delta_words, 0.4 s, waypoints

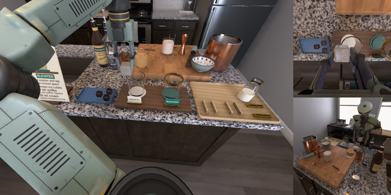R -86 239 445, 0 100 0, 100 0 -8, 43. Base. Head 5 45. Camera 427, 0 71 71, 100 0 0

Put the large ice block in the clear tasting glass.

R right 37 down 27 tipaway 0 close 9 B500500500 E503497
